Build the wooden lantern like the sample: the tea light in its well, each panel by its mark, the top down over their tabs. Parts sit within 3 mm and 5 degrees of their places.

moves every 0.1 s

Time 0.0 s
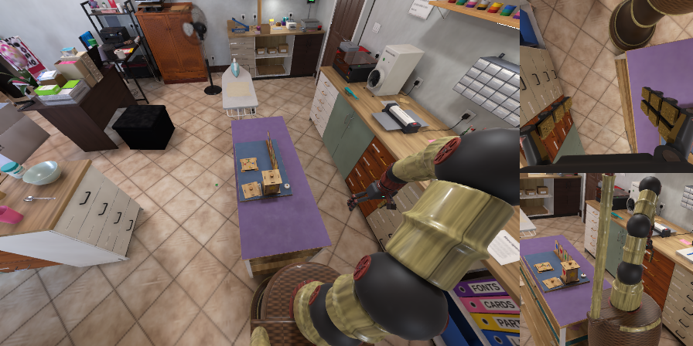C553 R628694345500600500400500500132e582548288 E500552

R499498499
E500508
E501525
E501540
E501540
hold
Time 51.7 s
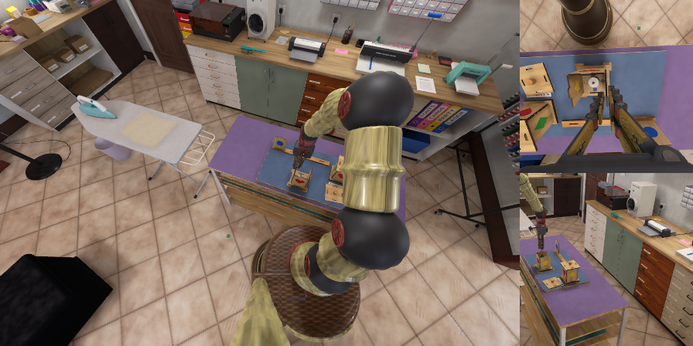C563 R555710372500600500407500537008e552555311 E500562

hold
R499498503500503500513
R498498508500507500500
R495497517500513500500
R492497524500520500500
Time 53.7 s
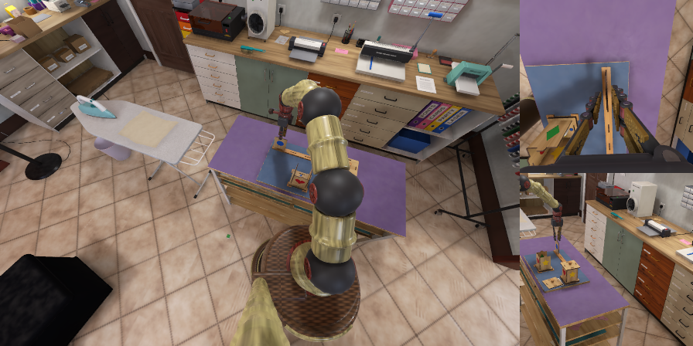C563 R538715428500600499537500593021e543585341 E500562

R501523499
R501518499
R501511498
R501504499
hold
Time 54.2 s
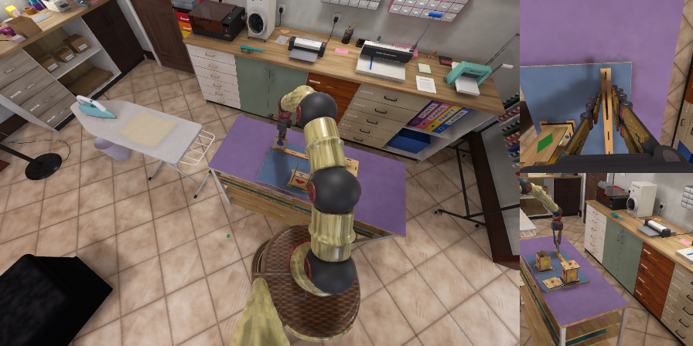C563 R537724428500600500537500593021e543590343 E500562

hold
hold
R501498498500500501479
hold
hold
hold
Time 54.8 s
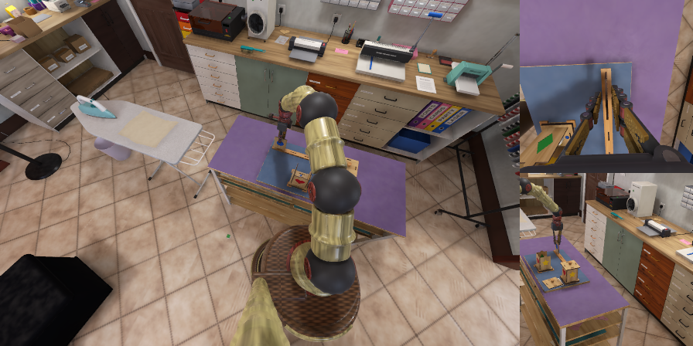C563 R537724428499600500537500593021e543590344 E500562

hold
hold
hold
hold
hold
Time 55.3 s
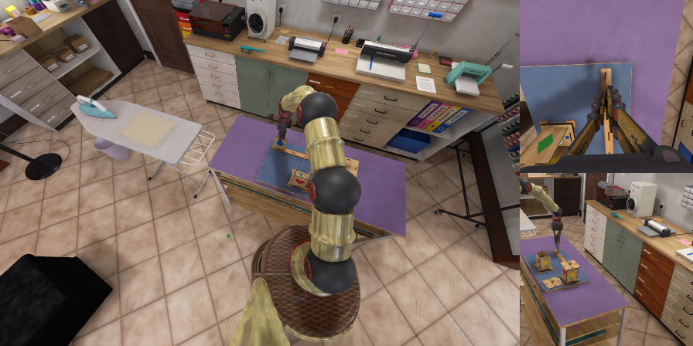C563 R537724428499600500537500593003e543590344 E500562

hold
hold
hold
R501496499
R501491499
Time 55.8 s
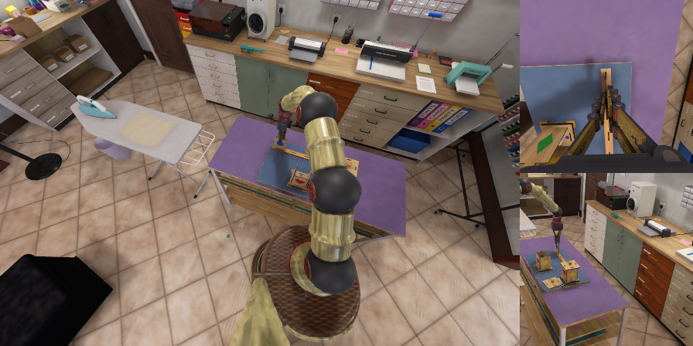C563 R537723428500600500537500593003e543590343 E500562

R502486498
R503481496
R507481490
R514484481
R522489469
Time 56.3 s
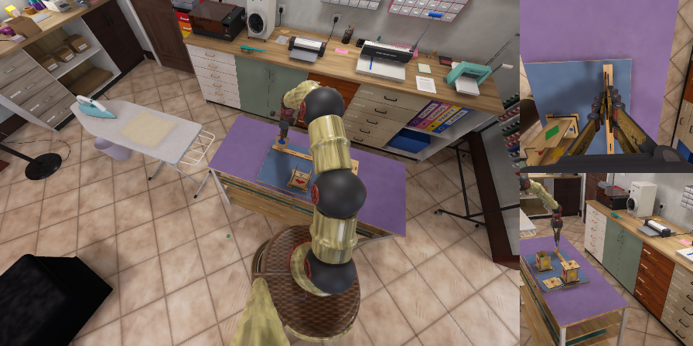C563 R540716424499600500537500593003e545582339 E500562

R528491460
R532494454
R534496452
R534498452499500499500
R533499453
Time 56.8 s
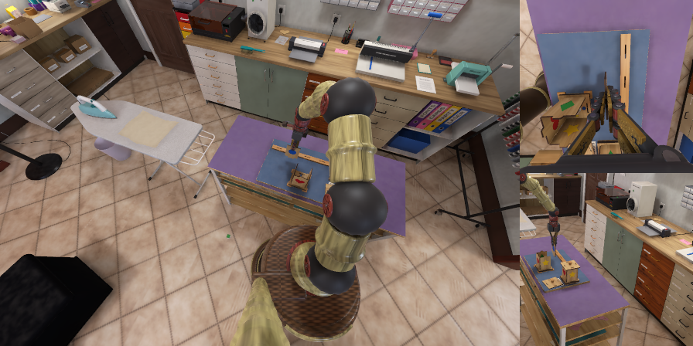C563 R555714402499600501537499593003e552569328 E500562

R531501456
R528501460
R523501466
R518502473
R513503481
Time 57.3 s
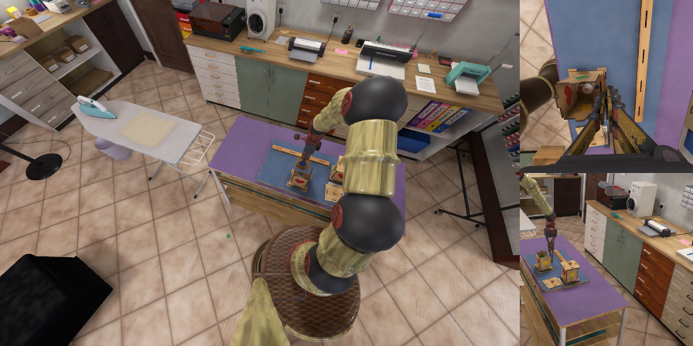C563 R568715383500600500537500593003e559562319 E500562

R507504490
R503504495
hold
hold
hold
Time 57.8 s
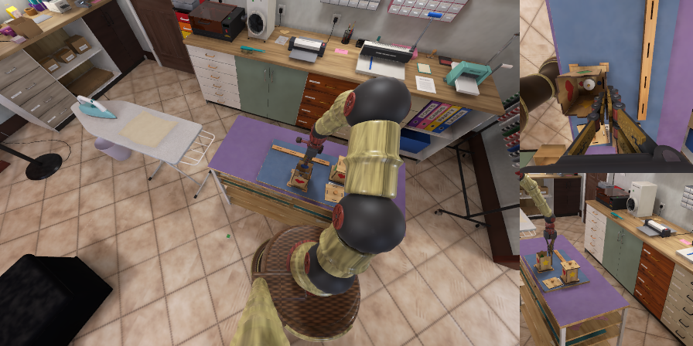C563 R570717380500600500537500593003e560563319 E500562

hold
hold
hold
hold
Re500498507
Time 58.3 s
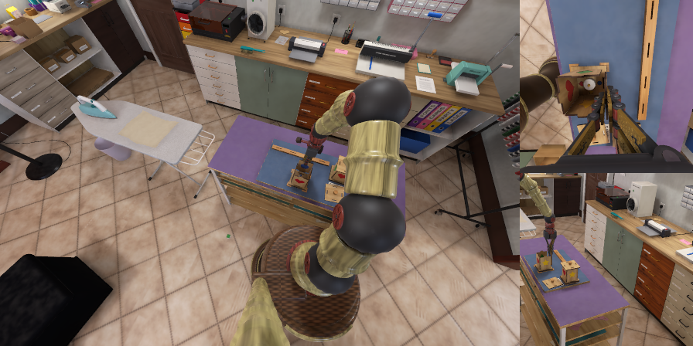C563 R570717381500600500537500593003e560563319 E500562

hold
hold
R500498499
R499498498
R498499496
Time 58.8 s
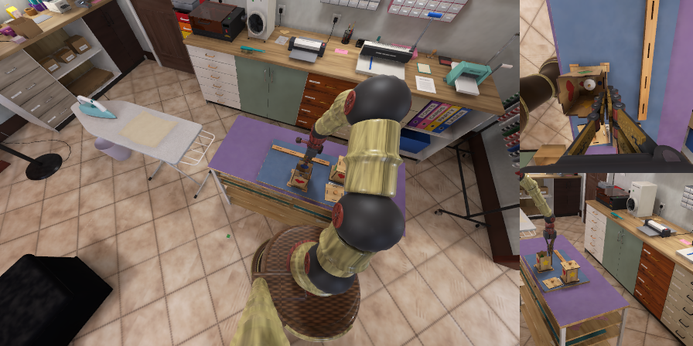C563 R570717380500600500537500593003e560562319 E500562

R498500495
R498501494
R498501495
R499501496
R500502498
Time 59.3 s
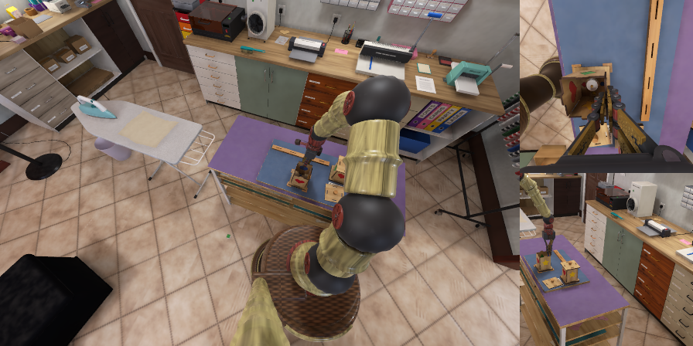C563 R569718378500600500537500593003e560562319 E500562

R500503498
R500503499
R500503499
R501504499
R501505499
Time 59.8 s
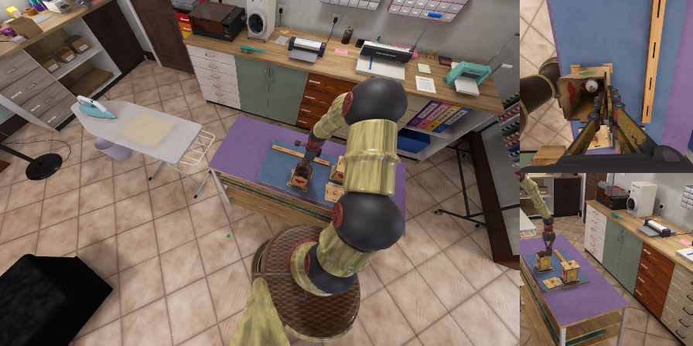C563 R569721378500600500537500593003e560564320 E500562

R500505498
R500505498
R500503498
hold
hold
hold
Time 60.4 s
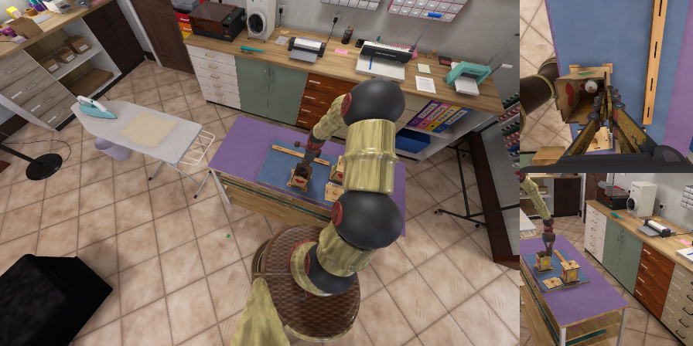C563 R569723379500600500537500593003e560565322 E500562

R500500499499500500510
R500500499500500500503
R500497498
R500491498
R500481499
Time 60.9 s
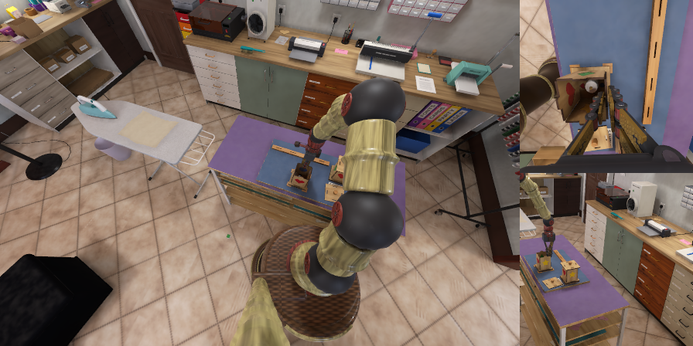C563 R569722378500600500537500593008e560564321 E500562

R500470499
R500469499
R501476498
R501487498
hold
